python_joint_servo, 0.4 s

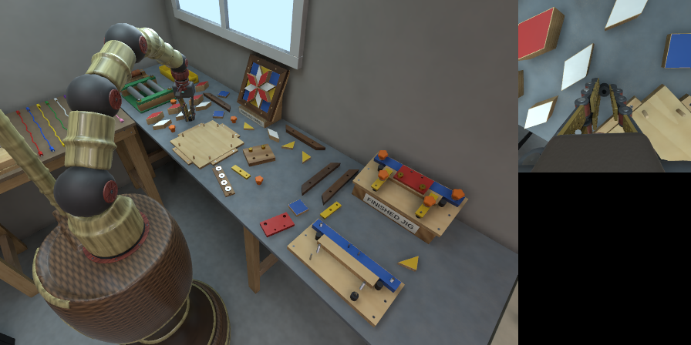R joints -38 48 20 58 0 53 -2, 629 469 34, 1 1 -100, 64 -76 0, 17. Torso joints 245. Base. Camera 3 -594 820, 51 48 -71, 68 -74 -1
arm.servo_j([-0.662, 0.832, 0.343, 1.015, 0.004, 0.930, -0.041])
arm.gripper.move(0.017)
torso.move(0.245)
base.move(0.000, 0.000, 0.000)

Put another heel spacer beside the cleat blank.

arm.servo_j([-0.647, 0.724, 0.340, 1.081, 0.006, 0.978, -0.057])
arm.gripper.move(0.008)
